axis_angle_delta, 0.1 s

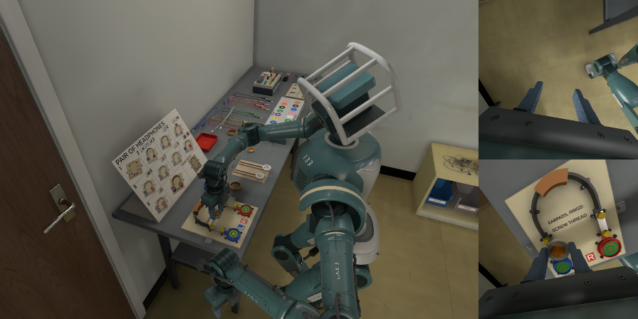R 420 73 79, 1 0 -100, -39 -92 -1, 39. L 304 400 66, 1 1 -100, -59 -81 -1, 57. Base. Camera 177 812 950, 16 -76 -62, -98 -20 0

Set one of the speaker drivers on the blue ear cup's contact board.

right position: -4.7 2.5 -0.7; rotation: -0.07 0.30 0.95 1.8; gripper: 3.3
left position: 0.0 0.0 0.0
base: 0.0 0.0 0.0
